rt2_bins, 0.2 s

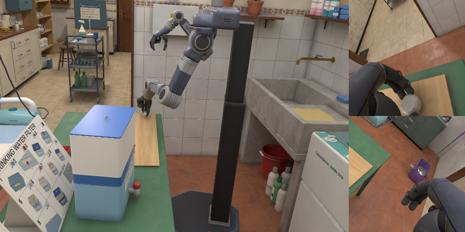R 386 -337 399, 0 0 -100, 94 33 0, 53, tips 15 13 124, 24 81 126, 7 81 125, -10 40 66, -21 39 59. L 404 -107 40, 0 0 -100, -58 81 0, 28, tips 15 -26 124, 24 -69 125, 6 -69 125, -10 -40 59, -21 -40 53. Base. Camera -23 1652 740, 13 -92 -37, -98 -16 6

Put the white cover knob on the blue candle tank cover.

0 128 128 128 128 128 128 115 128 128 128 128 128 128 128 128 128 128 128 128 128 128 128 128 129 135 128 128 128 221 128 128 128 128 128 128 128 128 128 128 128 128 128 128 128 128 128 128
